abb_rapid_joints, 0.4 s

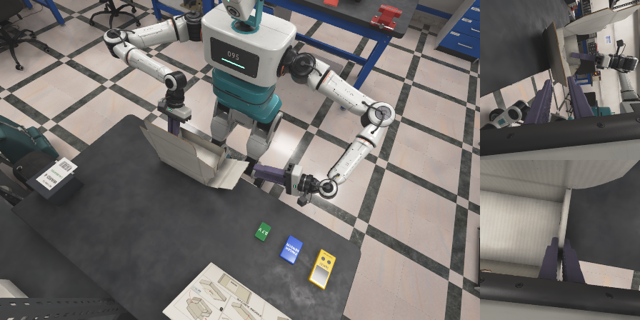R joints 87 40 -93 127 -115 86 88, 422 -126 46, 34 0 -94, 1 -100 0, 9. L joints 51 83 -77 94 -15 68 -26, 390 264 83, 9 -96 -28, -6 -29 96, 30. Torso joints 346. Base. Camera 809 375 847, -48 -22 -85, -50 86 6
T_ROB_R: MoveAbsJ [86.5,40.1,-93.0,127.1,-115.3,86.4,87.6], vmax, fine, tool0;
T_ROB_R: g_MoveTo 8.6;
T_ROB_L: MoveAbsJ [50.9,82.9,-77.0,93.8,-14.9,67.7,-26.2], vmax, fine, tool0;
T_ROB_L: g_MoveTo 30.3;
Set_torso [345.7];
Set_base [0.0,0.0,0.0];

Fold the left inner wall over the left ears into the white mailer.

T_ROB_R: MoveAbsJ [86.5,40.0,-93.0,127.2,-115.5,86.4,87.7], vmax, fine, tool0;
T_ROB_R: g_MoveTo 0.0;
T_ROB_L: MoveAbsJ [46.3,80.2,-79.1,91.5,-11.6,65.0,-30.0], vmax, fine, tool0;
